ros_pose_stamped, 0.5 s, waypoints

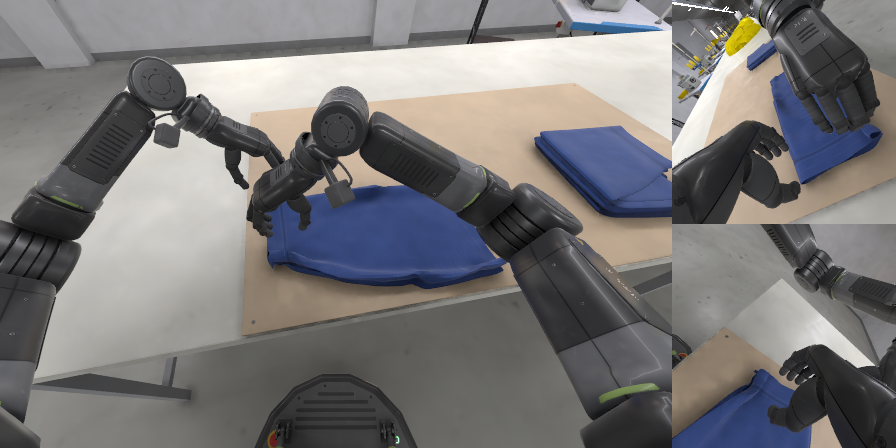R 418 94 97, 3 0 -100, -16 99 0, 47, tips 15 16 124, 21 77 125, 4 77 125, -12 78 122, -27 81 109. L 536 161 101, -4 -1 -100, -23 97 0, 47, tips 15 -16 124, 21 -78 125, 4 -77 125, -12 -79 122, -28 -80 109. Base. Head 0 45. Camera 143 1 471, 60 0 -80, 0 -100 0
right_pose: {position: {x: 0.4184, y: 0.0944, z: 0.0966}, orientation: {x: -0.079, y: 0.997, z: -0.001, w: 0.016}}
right_gripper: {position: 0.0465}
right_thumb: {thumb_x: 0.0150, thumb_y: 0.0159, thumb_z: 0.1243}
right_index: {index_x: 0.0211, index_y: 0.0774, index_z: 0.1253}
right_middle: {middle_x: 0.0038, middle_y: 0.0775, middle_z: 0.1253}
right_ring: {ring_x: -0.0124, ring_y: 0.0780, ring_z: 0.1219}
right_little: {little_x: -0.0275, little_y: 0.0807, little_z: 0.1091}
left_pose: {position: {x: 0.5358, y: 0.1614, z: 0.1006}, orientation: {x: 0.116, y: -0.993, z: 0.004, w: 0.021}}
left_gripper: {position: 0.0465}
left_thumb: {thumb_x: 0.0151, thumb_y: -0.0160, thumb_z: 0.1244}
left_index: {index_x: 0.0210, index_y: -0.0776, index_z: 0.1253}
left_middle: {middle_x: 0.0040, middle_y: -0.0775, middle_z: 0.1254}
left_ring: {ring_x: -0.0124, ring_y: -0.0789, ring_z: 0.1219}
left_little: {little_x: -0.0278, little_y: -0.0804, little_z: 0.1092}
base: {forward: 0.0000, left: 0.0000, turn_left: 0.000}
head: {pan: -0.002, tilt: 0.784}

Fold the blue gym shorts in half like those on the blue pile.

right_pose: {position: {x: 0.4185, y: 0.1304, z: 0.0650}, orientation: {x: -0.087, y: 0.995, z: 0.003, w: 0.044}}
right_gripper: {position: 0.0468}
right_thumb: {thumb_x: 0.0151, thumb_y: 0.0156, thumb_z: 0.1244}
right_index: {index_x: 0.0211, index_y: 0.0769, index_z: 0.1254}
right_middle: {middle_x: 0.0038, middle_y: 0.0768, middle_z: 0.1248}
right_ring: {ring_x: -0.0125, ring_y: 0.0778, ring_z: 0.1219}
right_little: {little_x: -0.0273, little_y: 0.0814, little_z: 0.1091}
left_pose: {position: {x: 0.5295, y: 0.1571, z: 0.0638}, orientation: {x: 0.093, y: -0.995, z: 0.008, w: 0.047}}
left_gripper: {position: 0.0470}
left_thumb: {thumb_x: 0.0152, thumb_y: -0.0156, thumb_z: 0.1244}
left_index: {index_x: 0.0210, index_y: -0.0774, index_z: 0.1254}
left_middle: {middle_x: 0.0040, middle_y: -0.0777, middle_z: 0.1254}
left_ring: {ring_x: -0.0124, ring_y: -0.0787, ring_z: 0.1219}
left_little: {little_x: -0.0278, little_y: -0.0803, little_z: 0.1092}
base: {forward: 0.0000, left: -0.0001, turn_left: 0.000}
